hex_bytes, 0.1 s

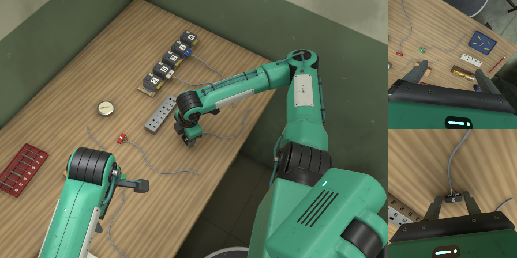R 46 1168 640, 0 100 0, 49 0 -87, 52. L -152 869 290, 0 100 0, -27 0 -96, 110. Base. Camera 1184, 5 86 50, 100 -6 0

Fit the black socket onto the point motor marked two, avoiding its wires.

80080180680080080085D800800800800800800000800800800
